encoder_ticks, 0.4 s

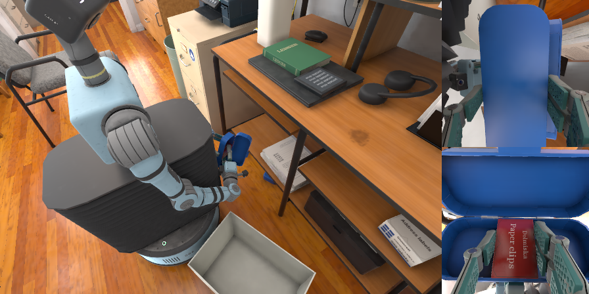R joints 4 0 51 101 -67 159, 367 -8 414, 43 90 -9, -27 4 -96, 49. L joints -2 2 73 83 -66 -90, 353 22 420, 35 -89 -28, 88 42 -23, 79. Torso joints 16. Camera 89 -617 1247, 24 60 -76, 87 -47 -10
2093,2052,2629,3200,1291,3857,49,2025,2075,2873,2989,1300,1020,79,16

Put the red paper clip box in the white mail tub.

2111,2067,2597,3216,1276,3844,39,2025,2075,2873,2989,1300,1020,70,16
